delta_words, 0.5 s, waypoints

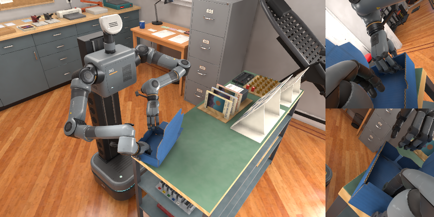R -101 900 798, 2 100 4, 52 -4 85, 4, tips 17 39 122, 24 58 124, 6 60 123, -14 62 119. L -51 822 962, 5 98 -18, -5 18 98, 45, tips 17 -16 123, 26 -78 125, 6 -78 124, -15 -78 121. Base. Camera 1786, 1 59 81, 100 -1 0

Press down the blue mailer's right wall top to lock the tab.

R away 32 tipnear 1 ccw 10 close 4t503527487i499482492m500491496r500498499 L left 88 up 1 near 32 tipnear 11 ccw 28 tipright 2 open 1t500500500i500500500m500500500
